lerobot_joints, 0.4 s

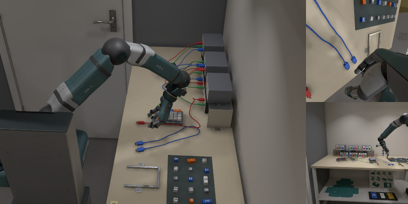R joints 58 45 87 86 94, 313 -341 106, 26 71 -65, -90 -7 -44, 23, tips 15 20 124, 15 73 126, 7 43 74. Torso joints 665. Base. Camera -987 -426 1184, 80 5 -60, 6 -100 0
{"j1.pos": 57.8, "j2.pos": 45.1, "j3.pos": 87.1, "j4.pos": 86.1, "j5.pos": 93.9, "grip.pos": 24, "thumb_x.pos": 14.7, "thumb_y.pos": 19.9, "thumb_z.pos": 124.4, "index_x.pos": 14.9, "index_y.pos": 73.2, "index_z.pos": 125.7, "middle_x.pos": 6.7, "middle_y.pos": 43.3, "middle_z.pos": 73.7, "t1.pos": 664.9, "forward.pos": 0.0, "left.pos": 0.0, "turn_left.pos": 0.0}

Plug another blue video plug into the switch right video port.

{"j1.pos": 58.5, "j2.pos": 51.0, "j3.pos": 88.6, "j4.pos": 94.6, "j5.pos": 118.7, "grip.pos": 24, "thumb_x.pos": 14.8, "thumb_y.pos": 19.7, "thumb_z.pos": 124.4, "index_x.pos": 14.9, "index_y.pos": 73.2, "index_z.pos": 125.7, "middle_x.pos": 6.7, "middle_y.pos": 43.6, "middle_z.pos": 73.6, "t1.pos": 664.9, "forward.pos": 0.0, "left.pos": 0.0, "turn_left.pos": 0.0}
